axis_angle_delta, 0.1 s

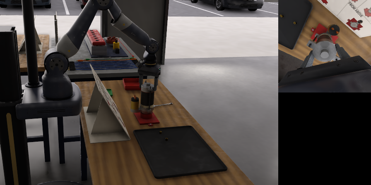R 526 -1 186, -1 0 -100, -77 64 1, 71. Base. Camera 40 -1538 783, 26 90 -36, 97 -26 4

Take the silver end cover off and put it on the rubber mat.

position: 0.0 0.0 1.0; gripper: 6.1
base: 0.0 0.0 0.0
